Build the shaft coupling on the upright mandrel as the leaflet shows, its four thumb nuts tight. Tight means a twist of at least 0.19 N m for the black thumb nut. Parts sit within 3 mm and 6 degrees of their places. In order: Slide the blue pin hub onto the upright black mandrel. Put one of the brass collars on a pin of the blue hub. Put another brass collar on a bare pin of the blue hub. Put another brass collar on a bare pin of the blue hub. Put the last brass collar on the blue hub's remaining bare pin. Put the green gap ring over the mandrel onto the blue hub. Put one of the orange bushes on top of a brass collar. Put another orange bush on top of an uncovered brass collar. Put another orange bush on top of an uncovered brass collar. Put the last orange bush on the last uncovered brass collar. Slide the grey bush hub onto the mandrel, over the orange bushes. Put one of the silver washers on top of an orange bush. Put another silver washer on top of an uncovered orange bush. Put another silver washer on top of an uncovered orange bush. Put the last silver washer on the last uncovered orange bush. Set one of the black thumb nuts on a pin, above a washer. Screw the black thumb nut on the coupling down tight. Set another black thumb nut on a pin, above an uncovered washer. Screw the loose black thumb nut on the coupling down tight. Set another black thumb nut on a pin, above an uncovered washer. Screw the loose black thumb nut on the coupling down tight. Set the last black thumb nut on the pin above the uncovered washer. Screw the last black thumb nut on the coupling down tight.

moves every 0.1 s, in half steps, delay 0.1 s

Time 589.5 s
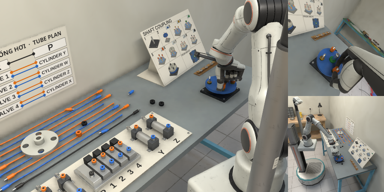C534 R589704562500600500556500583009t525544654i525584656m509564589r486561579l469560572e580573453

hold
R501504498t499506498
hold
hold
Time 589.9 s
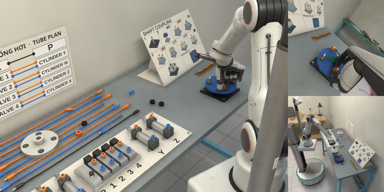C534 R589704562500600500556500583009t524544654i525584656m509564589r486561579l469560572e580573454

R501502498i501494498
Rt500502499i500497499
R501500498t500499500i500501500
hold
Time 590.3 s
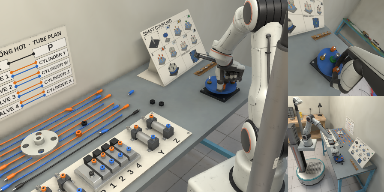C534 R589704563500600500557500583009t524544654i525584656m509564589r486561579l469560572e580573454

R501498498t500498500i500502500
R501496498t500498500i500502500
R501482498t500495501i499505500m500500501r500500501l500500501
R499462497t500494500i499509500m500499507r500499502l500499502
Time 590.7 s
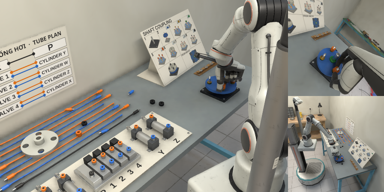C534 R589704562500600500557500582013t524541654i525587656m509564589r486561579l469560572e580573453

R491436495500496500500t500497500m500499508r500497509l501497507
R478418492500490500500m500500508r500498506l501498505
R451426482500486500500m500500508r500496506l501498507
R425448472500484500500m500499507r500498505l501499506
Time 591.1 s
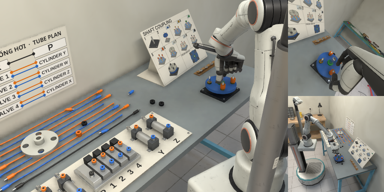C534 R586689561500600500553499585021t524537654i524595656m509563598r486558587l469557578e580570445

R409474464497482501500t500501501m500498506
R403492462497482501500r500500503
R401504463499480502500r500501502l500500501
R401508463499478502500r500501502
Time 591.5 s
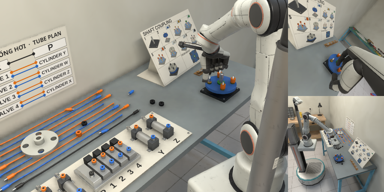C534 R566684554501600500541499591019t524538655i524595656m509561605r486556592l470556584e579568436

R403510462497478501500
R401510463499478502500
R401510463499478502500r500500501
R403510462499478504500
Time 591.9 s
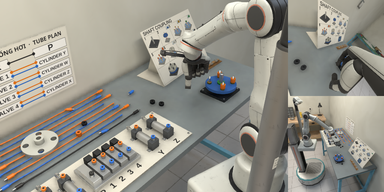C534 R544686546501600501526499597019t524538655i524595656m509561605r486557593l469556584e576567433

R401512463499476504500
R401512463497476501500
R401510463497476501500
R403508464499476504500
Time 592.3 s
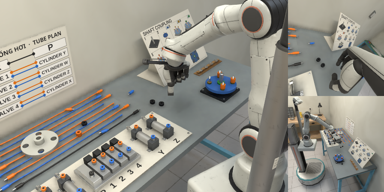C534 R519689538502600500506500600019t524538655i524595656m509561605r486557594l469556584e572568434

R401510461499474504500
R401510461499474502500
R401510463499476502500
R404510465499478504500
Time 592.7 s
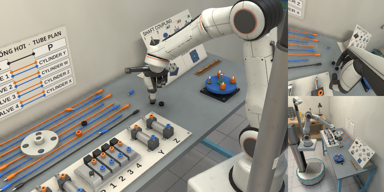C534 R500690531501600500490500599019t524538655i524595656m509561605r486557594l469556584e568569435

R404508465499476504500
R401510463499476502500
R401510463499476502500
R403508464499478504500
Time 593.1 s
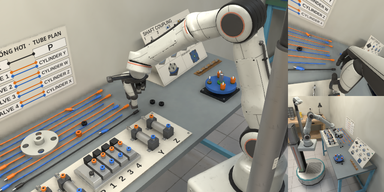C534 R476693522502600500471500596019t524538655i524595656m509561605r486557594l469556584e557572438

R404508465499478504500
R404508465499478502500
R403508462499480502500
R405510463500482504500
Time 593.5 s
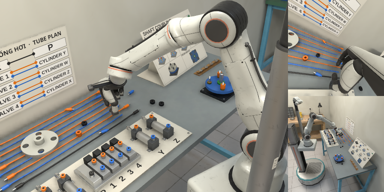C534 R454695515502600500456501590019t524538655i524595656m509561605r486557594l469556584e547576440

R404516465500482504500
R408522466499482502500
R418536469499484502500
R433546475500488504500
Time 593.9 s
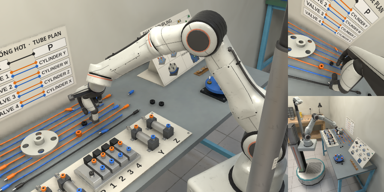C534 R433701507502600500444501583019t524538655i524595656m509561605r486557594l469556584e535584442

R459546483500494504500
R481538493
R496522499
hold
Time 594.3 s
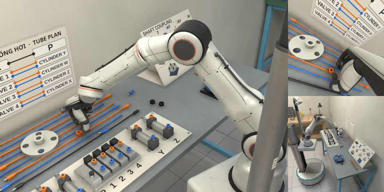C534 R427709505501600500442500582019t524538655i524595656m509561605r486557594l469556584e529589444

hold
hold
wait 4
R504498501
hold
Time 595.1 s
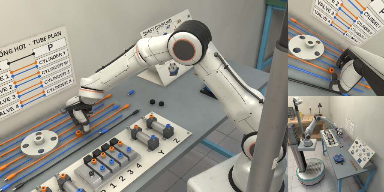C534 R427709505500600500442500582019t524538655i524595656m509561605r486557594l469556584e529588444

hold
hold
R493508495
R485520494
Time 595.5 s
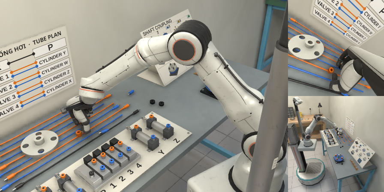C534 R427709505500600500442500582019t524538655i524595656m509561605r486557594l469556584e529588444

R487530495
R496530499
R500522500
R503514499
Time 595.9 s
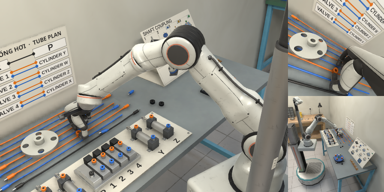C534 R425716505500600500442500582019t524538655i524595656m509561605r486557594l469556584e525592445

R503506499
hold
hold
Rt500503500i500497500
Rt500508499i500492500
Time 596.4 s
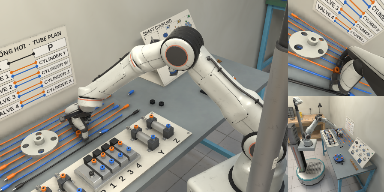C534 R424718505500600500442500582019t524538655i524595656m509561605r486557594l469556584e525593445

Rt500511499i501488500
Rt500509500i501488500
Rt500503500i500499500
Rt500496499i500499498m499500499r500500499
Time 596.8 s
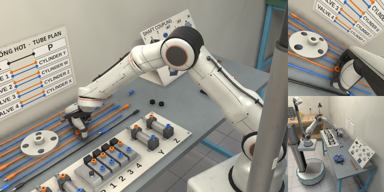C534 R424718505500600500442500582006t524546655i525586657m509561605r486557594l469556584e525593445

Rt501500497i501496496m500500496r500500496l501500497
Rt501502497i501493496m500499495l501501496
Ri501495498m500500495r500500496
Rt501507498i501493499m500500495r500500496l501501496
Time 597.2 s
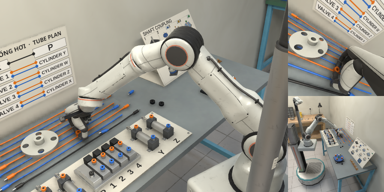C534 R424718505500600500442500582008t524544654i525585655m509561602r486557591l470556582e525593445

Ri501494499m500500495r500500496
Rm500500496r500501496l501501497
Rt500507498i501493497m500500496r500501496l500501497
R503496499m500500496r499501496l500501497
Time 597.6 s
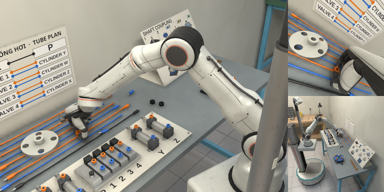C534 R424718505500600500442500582007t525545654i525584657m509561596r486557586l470557578e525593445

R503488499t501507498m500501496r499501496l500501497
R504474500m500501497l500501497
R509454503
R520442510498500499500m500502498r500502498l500501498
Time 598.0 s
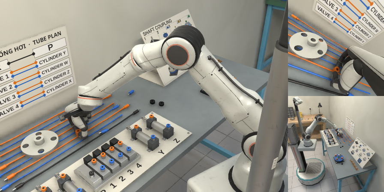C534 R425714505500600500442500582007t525545654i525584657m509562590r486558581l469559573e527591444

R545434521498502499500
R571436533
R587450543500502500500r499502499
R596468546
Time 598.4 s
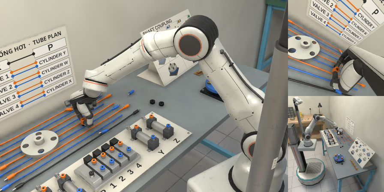C534 R434702509500600500443500582008t525545654i525584657m509564589r486560580l469560572e535584443

R600480548498504499500
R599482550
R600486548501504498500
R600486548501504498500
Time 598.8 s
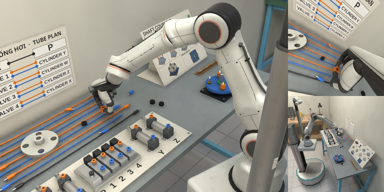C534 R457696521499600499445500583008t525545654i525584657m509564589r485561579l469560572e551576443

R600486548501504498500
R599486550
R600486548501504498500
R602486548
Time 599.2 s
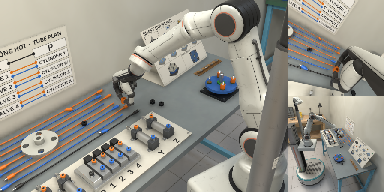C534 R479694532500600500447500585008t525545654i525584657m509564589r485561579l469560572e561572443

R602486548499504497500
R601484550501504498500
R599486550501504498500
R598486547501504498500
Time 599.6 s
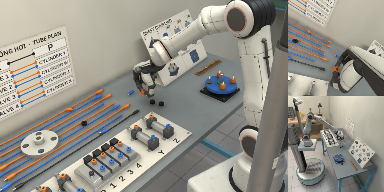C534 R501691542500600500450500586008t525545654i525584657m509564589r485561579l469560572e569570443

R600486548
R600486548501504498500
R599486550
R599486550501502498500
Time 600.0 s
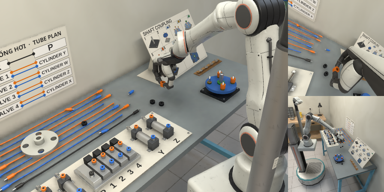C534 R520689551499600500452500588008t525545654i525584657m509564589r485561579l469560572e573570443

R600488548501504498500
R598488547
R600488546501502498500
R600486548501504498500
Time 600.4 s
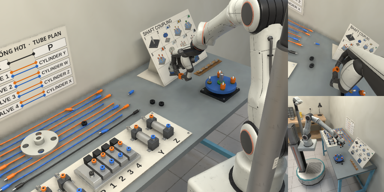C534 R541686562500600500454500589008t525545654i525584657m509564589r485561579l469560572e578571447

R600490548
R598498547
R591516542501502498500
R580530538501504498500
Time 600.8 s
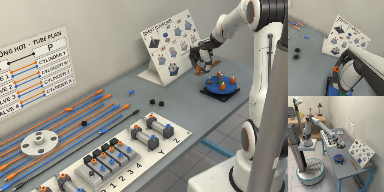C534 R566685574500600499455500589008t525545654i525584657m509564589r485561579l469560572e584574456

R551538523
R522536510
R506522500
hold
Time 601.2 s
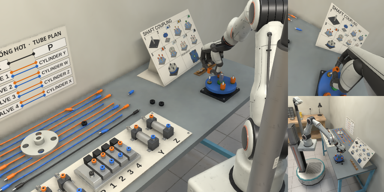C534 R576693579500600499457501590008t525545654i525584657m509564589r485561579l469560572e587578462

hold
hold
hold
hold
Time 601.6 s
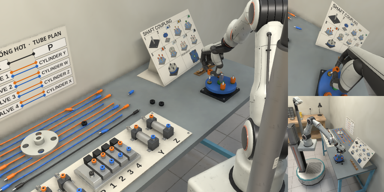C534 R576693579500600499457501590008t525545654i525584657m509564589r485561579l469560572e586577462

hold
R499498497
R497498497
hold
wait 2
